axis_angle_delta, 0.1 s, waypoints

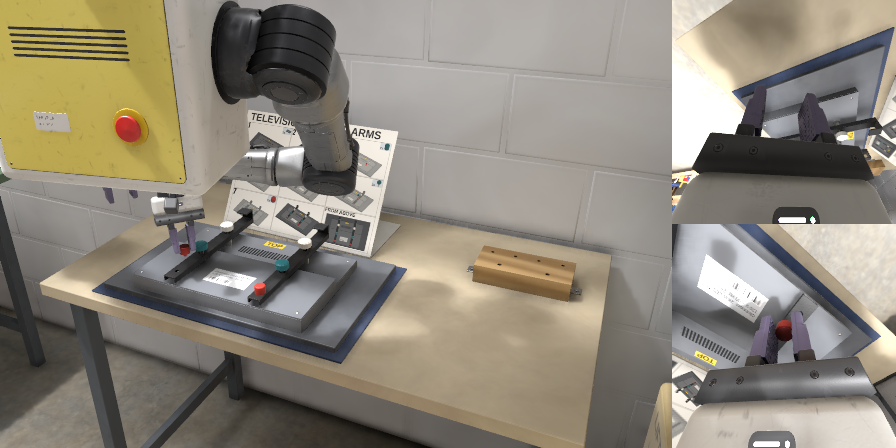R 260 82 926, -25 -18 -95, -57 82 0, 20. L 399 301 959, 0 -1 -100, 71 -70 0, 42. Base. Camera -749 -486 1531, 87 22 -45, 24 -97 -1

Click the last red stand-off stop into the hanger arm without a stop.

right position: -0.5 1.2 -0.7; rotation: 0.53 -0.15 0.83 0.3; gripper: 0.0
left position: 0.0 -0.1 0.0; rotation: 0.13 -0.66 -0.74 0.3
base: 0.0 0.0 0.0
